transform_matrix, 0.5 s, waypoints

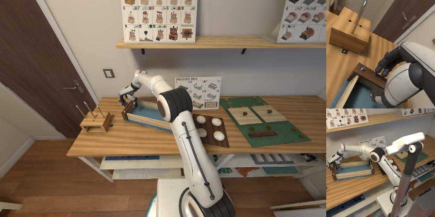R 682 435 1020, 0 1 -100, 31 95 1, 47, tips 21 32 176, 34 101 178, 8 101 178, -14 57 92, -30 56 83. Base. Head 0 44. Camera 25 160 1614, 72 0 -70, 0 -100 0
matrix: -0.951 0.310 0.003 0.682 0.310 0.951 0.010 0.435 0.000 0.010 -1.000 1.020; gripper: 0.047; thumb: 0.021 0.032 0.176; index: 0.034 0.101 0.178; middle: 0.008 0.101 0.178; ring: -0.014 0.057 0.092; little: -0.030 0.056 0.083
base: 0.000 0.000 0.000
head: 0.001 0.767

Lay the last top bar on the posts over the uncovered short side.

matrix: -0.866 0.499 0.000 0.642 0.499 0.866 0.008 0.255 0.004 0.007 -1.000 1.020; gripper: 0.048; ring: -0.014 0.057 0.094; little: -0.030 0.055 0.085
